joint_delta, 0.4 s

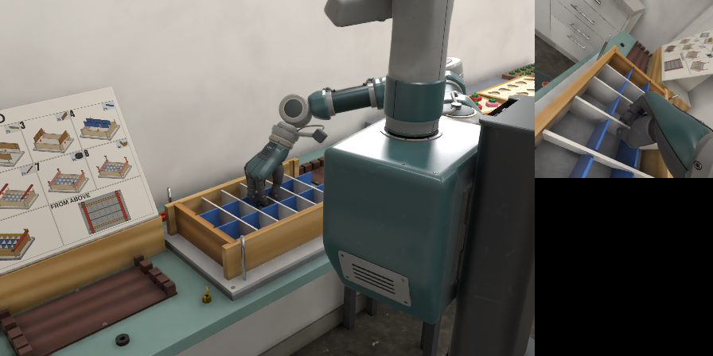R joints 92 66 -104 100 118 -54 -57, 493 -209 58, 0 -2 -100, 19 98 -2, 0, tips 14 38 124, 19 52 125, 4 53 124, -10 40 66, -22 39 60. Torso joints 650. Base. Camera -253 630 660, 60 -67 -43, -76 -65 -3

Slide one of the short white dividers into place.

R500495500503496505513500t503513495i500489495m500497499r500500501l500500501 B500500500
